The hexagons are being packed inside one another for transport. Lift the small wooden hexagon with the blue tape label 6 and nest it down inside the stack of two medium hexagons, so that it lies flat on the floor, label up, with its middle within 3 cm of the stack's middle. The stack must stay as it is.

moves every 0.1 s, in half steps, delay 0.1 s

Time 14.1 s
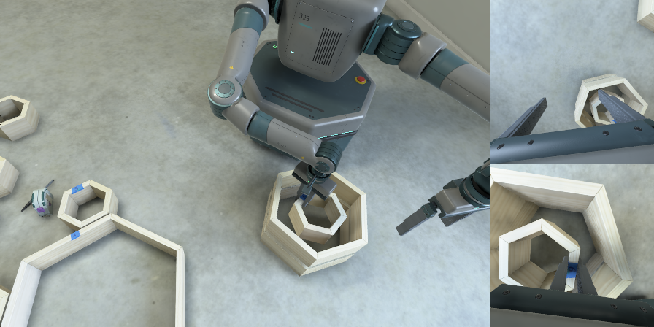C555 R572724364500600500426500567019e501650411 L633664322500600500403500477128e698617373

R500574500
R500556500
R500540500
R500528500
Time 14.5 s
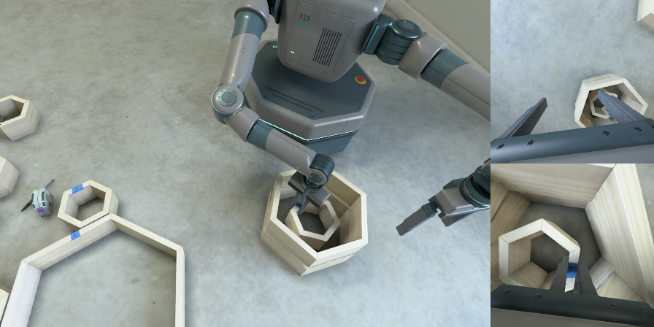C555 R572736364500600500426500567019e503656413 L633664322500600500403500477128e698617373

R500516500
hold
hold
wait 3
R502498501498502499526
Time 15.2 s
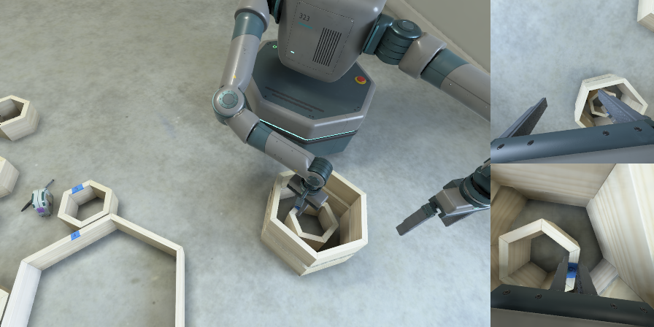C555 R572738364500600500426500567019e503658413 L633664322500600500403500477128e698617373

hold
hold
hold
R500496500
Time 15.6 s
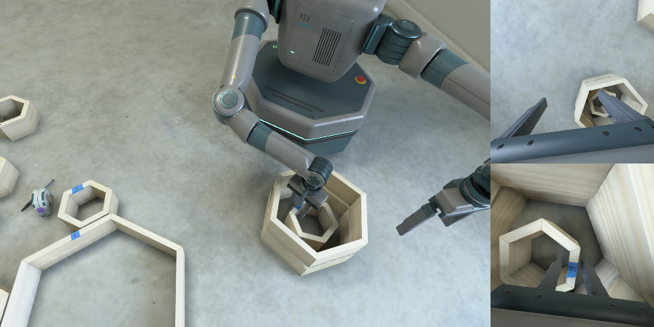C555 R572738364500600500427501568045e503658413 L633664322500600500403500477128e698617373

R500480500e493484497
R500456500
R498424499
R498398499
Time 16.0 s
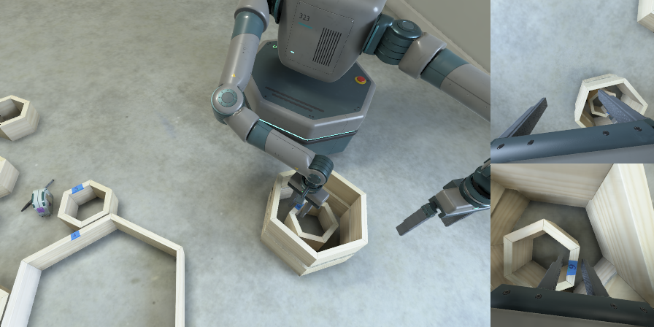C555 R572733364501600499426501568045e502654412 L633664322500600500403500477128e698617373

R498378504
R498366505
R496360514e478426486
R493358521e475420487
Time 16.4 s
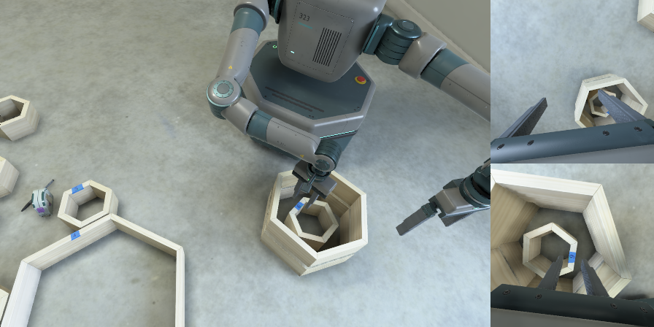C555 R571713365501600499427501568045e499644410 L633664322500600500403500477128e698617373

R489364539
R483374558
R474394582
R468416600
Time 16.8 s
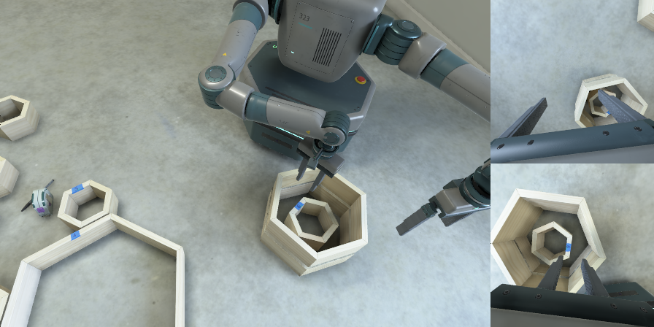C555 R569692373501600499426501568045e492633409 L633664322500600500403500477128e698617373

R466444603e439474519
R468466595e442460518
R477482571e457462513
R485492544e474474508
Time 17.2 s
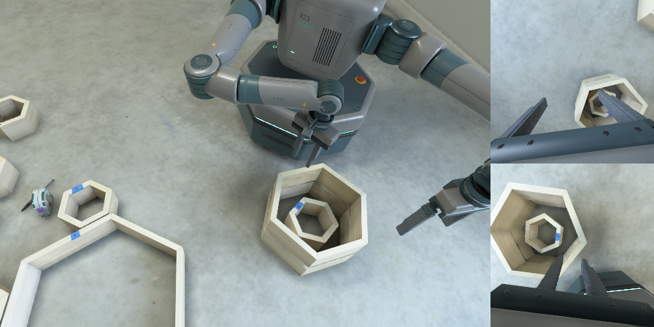C555 R564685388501600498426502568045e483627412 L633664322500600500403500477128e698617373

R494496524e485488504
hold
hold
hold
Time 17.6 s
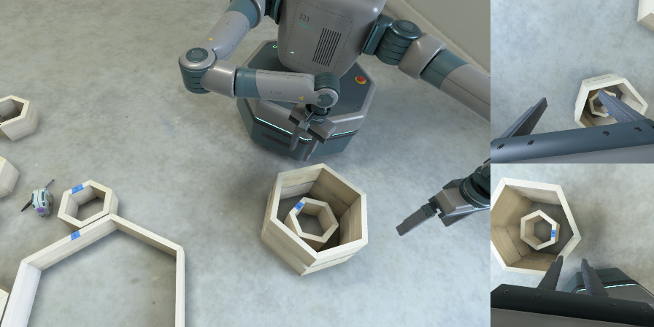C555 R563684391501600499427501568045e481625412 L633664322500600500403500477128e698617373

R500498500
hold
hold
hold
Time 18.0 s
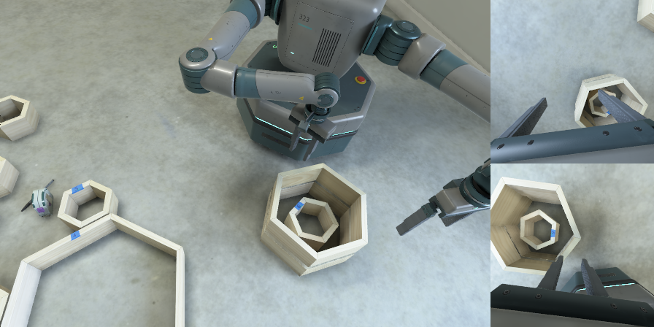C555 R563684391500600499426501568045e482625412 L633664322500600500403500477128e698617373

hold
hold
hold
hold
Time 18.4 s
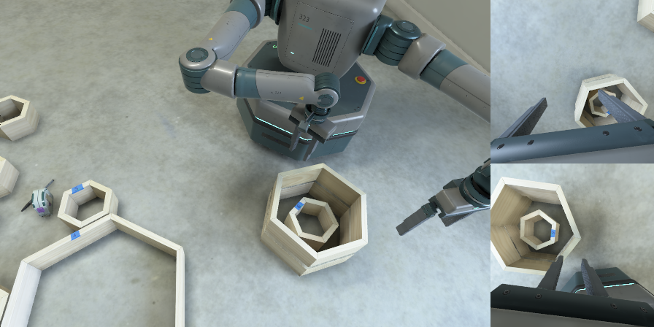C555 R563684391500600499426501568045e482625412 L633664322500600500403500477128e698617373

hold
hold
